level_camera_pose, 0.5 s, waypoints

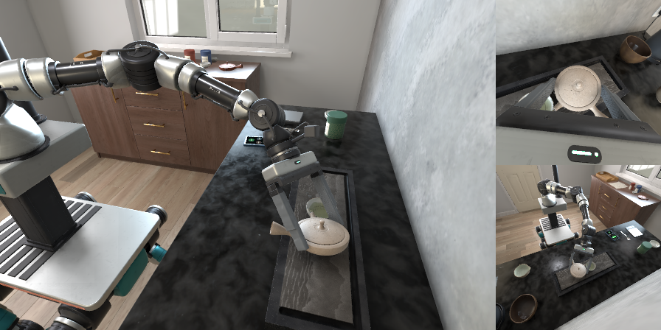R 147 435 391, 39 68 -62, -76 -15 -63, 112. Camera 525, -1 56 83, 100 1 0
R537609348539568438424485437112

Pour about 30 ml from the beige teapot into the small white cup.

R540608346539567437424485437102
